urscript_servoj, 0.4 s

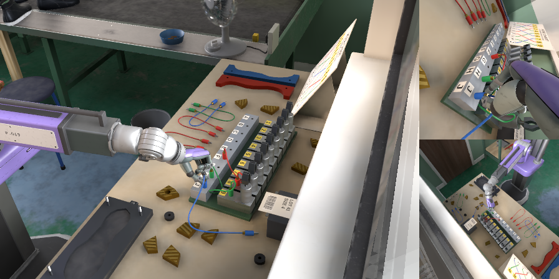R joints -10 88 100 34 -58 -92, 706 203 81, 42 -5 -91, 13 99 0, 0, tips 15 43 121, 16 62 122, 6 35 79, -8 30 71, -17 31 63. Torso joints 589. Base. Camera 1142 -647 962, -34 71 -61, 92 40 -4
servoj([-0.1733, 1.5347, 0.100, 0.5961, -1.0151, -1.6033])
rq_move(255)
set_thumb([0.015, 0.043, 0.121])
set_index([0.016, 0.062, 0.122])
set_middle([0.006, 0.035, 0.079])
set_ring([-0.008, 0.030, 0.071])
set_little([-0.017, 0.031, 0.063])
set_torso([0.589])
set_base([0.000, 0.000, 0.0000])

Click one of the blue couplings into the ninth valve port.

servoj([-0.1759, 1.5559, 0.100, 0.5829, -1.0327, -1.5848])
set_thumb([0.015, 0.042, 0.120])
set_index([0.016, 0.065, 0.122])
set_middle([0.006, 0.036, 0.079])
set_ring([-0.008, 0.030, 0.070])
set_little([-0.017, 0.031, 0.061])
